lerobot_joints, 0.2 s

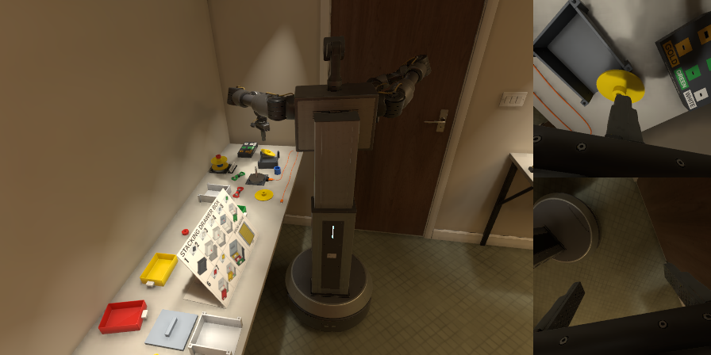R joints 106 35 -119 130 -66 -3 113, 405 -240 229, 0 0 -100, 93 -36 0, 110. L joints 87 48 -107 84 -70 0 -106, 537 422 143, 0 0 -100, 78 62 0, 0. Torso joints 850. Base. Camera -1347 113 1068, 83 14 -54, 11 -99 -8
{"right_j1.pos": 105.8, "right_j2.pos": 34.9, "right_j3.pos": -119.4, "right_j4.pos": 130.3, "right_j5.pos": -66.4, "right_j6.pos": -2.7, "right_j7.pos": 112.8, "right_grip.pos": 100, "left_j1.pos": 86.6, "left_j2.pos": 48.3, "left_j3.pos": -107.4, "left_j4.pos": 83.8, "left_j5.pos": -70.1, "left_j6.pos": -0.2, "left_j7.pos": -105.7, "left_grip.pos": 0, "t1.pos": 849.8, "forward.pos": 0.0, "left.pos": 0.0, "turn_left.pos": 0.0}

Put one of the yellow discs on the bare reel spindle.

{"right_j1.pos": 105.8, "right_j2.pos": 35.0, "right_j3.pos": -119.5, "right_j4.pos": 130.3, "right_j5.pos": -66.4, "right_j6.pos": -2.7, "right_j7.pos": 112.7, "right_grip.pos": 100, "left_j1.pos": 86.6, "left_j2.pos": 48.3, "left_j3.pos": -107.3, "left_j4.pos": 84.0, "left_j5.pos": -70.1, "left_j6.pos": -0.2, "left_j7.pos": -105.5, "left_grip.pos": 0, "t1.pos": 849.8, "forward.pos": 0.1, "left.pos": 0.0, "turn_left.pos": 0.0}
